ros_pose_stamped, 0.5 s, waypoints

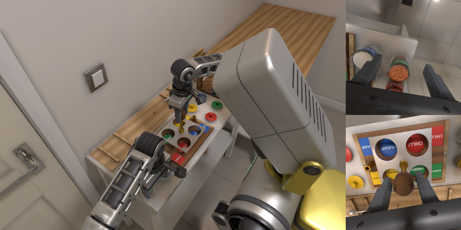R 424 -132 153, 0 0 -100, -9 100 0, 43. L 338 135 115, 0 0 -100, -1 100 0, 76. Base. Camera 92 358 777, 42 -55 -72, -80 -59 -2
right_pose: {position: {x: 0.4237, y: -0.1321, z: 0.1530}, orientation: {x: -0.047, y: 0.999, z: -0.002, w: 0.001}}
right_gripper: {position: 0.0431}
left_pose: {position: {x: 0.3376, y: 0.1352, z: 0.1146}, orientation: {x: -0.005, y: 1.000, z: 0.000, w: 0.001}}
left_gripper: {position: 0.0759}
base: {forward: 0.0000, left: 0.0000, turn_left: 0.000}

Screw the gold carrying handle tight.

right_pose: {position: {x: 0.4235, y: -0.1316, z: 0.1536}, orientation: {x: -0.144, y: 0.990, z: -0.001, w: 0.001}}
right_gripper: {position: 0.0031}
left_pose: {position: {x: 0.3382, y: 0.1347, z: 0.1146}, orientation: {x: -0.003, y: 1.000, z: -0.001, w: -0.002}}
base: {forward: -0.0001, left: 0.0000, turn_left: 0.000}
